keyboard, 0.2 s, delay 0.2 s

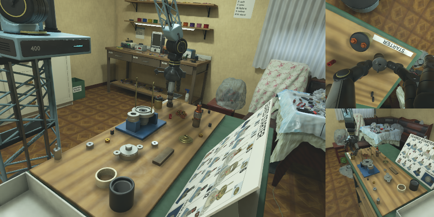R 81 360 1043, 1 100 3, 14 -3 99, 36, tips 0 -31 176, 30 119 162, 0 29 178, -30 119 162. Base. Camera 426, 4 38 92, 100 -10 0

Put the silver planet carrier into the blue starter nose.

> a1 r18 x15 index 0 -4 2 ring 0 -4 2
